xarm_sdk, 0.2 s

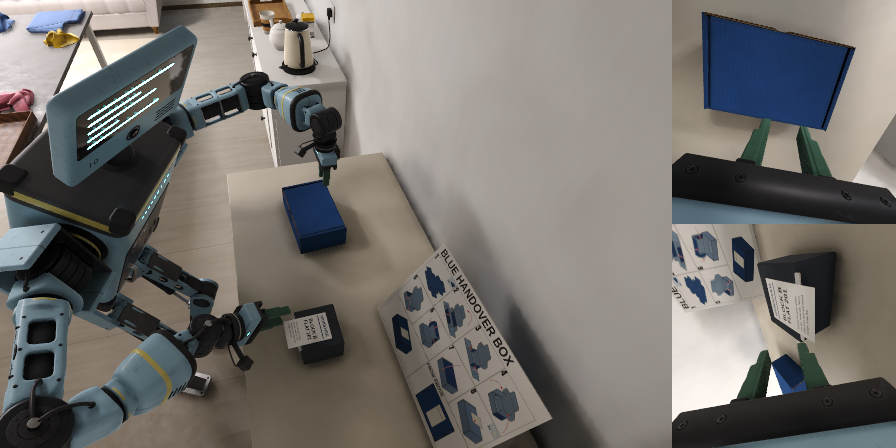R 504 -186 127, 67 56 -49, -44 -23 -87, 36. L 554 294 173, -2 -2 -100, -38 92 -1, 36. Base. Camera 663 -628 997, -5 66 -75, 99 10 3
right.set_servo_cartesian([503.6, -186.4, 127.2, -119.5, 5.1, -53.3])
right.set_gripper_position(278)
left.set_servo_cartesian([553.9, 293.7, 173.2, -179.4, -1.4, -157.4])
left.set_gripper_position(275)
base.move(0.0, 0.0, 0.0)

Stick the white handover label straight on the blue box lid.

right.set_servo_cartesian([503.9, -186.1, 127.0, -119.6, 5.1, -53.3])
left.set_servo_cartesian([547.7, 310.2, 171.9, -179.7, -1.8, -155.6])
base.move(-2.8, 1.6, -1.7)
